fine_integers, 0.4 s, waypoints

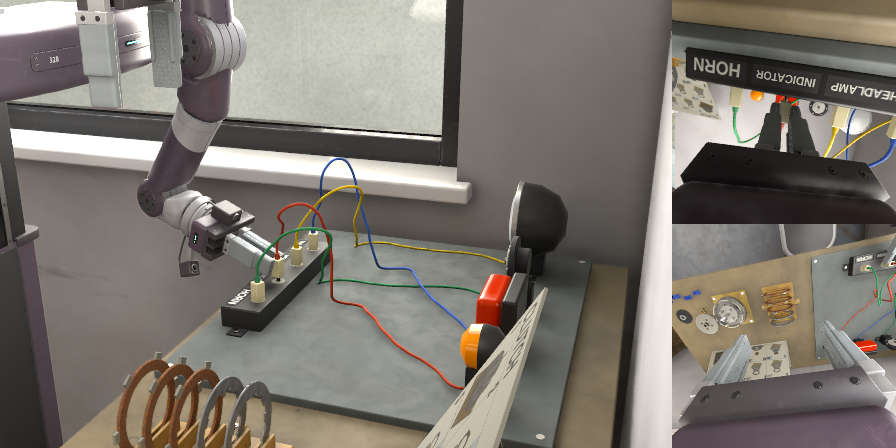R 356 -236 394, 0 0 -100, 0 100 0, 94. L 313 132 60, 93 -20 -32, 22 98 0, 14. Base. Camera 801 -902 531, -33 88 -34, 94 34 -1
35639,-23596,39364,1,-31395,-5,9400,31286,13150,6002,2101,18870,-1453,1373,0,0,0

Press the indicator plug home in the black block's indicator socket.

35496,-23615,39405,1,-31410,-13,9400,31250,13120,4319,2188,19104,-1495,0,2,1,-1
